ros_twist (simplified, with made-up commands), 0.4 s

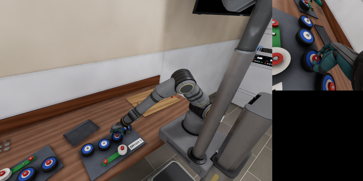R 324 400 877, 0 0 -100, 75 66 0, 9, tips 15 23 92, 15 52 93, 6 38 53. Base. Camera -183 633 1540, 69 -51 -51, -58 -81 3

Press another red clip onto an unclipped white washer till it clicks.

twist: {linear: {x: 0.021, y: -0.044, z: 0.048}, angular: {x: 0.00, y: 0.00, z: -0.03}}
gripper: {position: 0.017}
thumb: {thumb_x: -0.002, thumb_y: -0.017, thumb_z: -0.002}
index: {index_x: -0.002, index_y: 0.019, index_z: -0.002}
middle: {middle_x: 0.000, middle_y: -0.001, middle_z: 0.004}
cmd_vel: {linear: {x: 0.000, y: 0.000}, angular: {z: 0.000}}
